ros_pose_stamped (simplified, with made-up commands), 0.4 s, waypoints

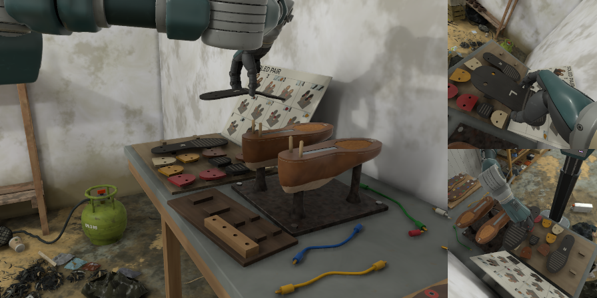R 587 -3 1055, 0 1 -100, 5 100 1, 64, tips 15 7 124, 24 84 125, 6 88 126, -10 42 58, -22 41 53. Base. Camera 51 -860 1226, 46 83 -32, 87 -49 0
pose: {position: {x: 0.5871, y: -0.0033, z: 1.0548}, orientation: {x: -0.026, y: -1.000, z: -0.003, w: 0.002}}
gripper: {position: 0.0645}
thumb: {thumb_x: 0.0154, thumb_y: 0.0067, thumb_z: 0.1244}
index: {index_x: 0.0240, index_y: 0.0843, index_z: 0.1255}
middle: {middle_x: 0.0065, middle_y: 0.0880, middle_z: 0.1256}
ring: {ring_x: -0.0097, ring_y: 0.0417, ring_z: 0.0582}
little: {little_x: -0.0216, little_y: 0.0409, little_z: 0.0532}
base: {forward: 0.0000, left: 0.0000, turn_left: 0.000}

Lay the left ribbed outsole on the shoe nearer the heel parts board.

pose: {position: {x: 0.6169, y: -0.1444, z: 1.0522}, orientation: {x: -0.026, y: -1.000, z: -0.004, w: 0.003}}
gripper: {position: 0.0494}
thumb: {thumb_x: 0.0154, thumb_y: 0.0138, thumb_z: 0.1244}
index: {index_x: 0.0239, index_y: 0.0808, index_z: 0.1254}
middle: {middle_x: 0.0063, middle_y: 0.0845, middle_z: 0.1254}
ring: {ring_x: -0.0098, ring_y: 0.0411, ring_z: 0.0586}
little: {little_x: -0.0208, little_y: 0.0401, little_z: 0.0540}
base: {forward: 0.0000, left: 0.0001, turn_left: 0.000}
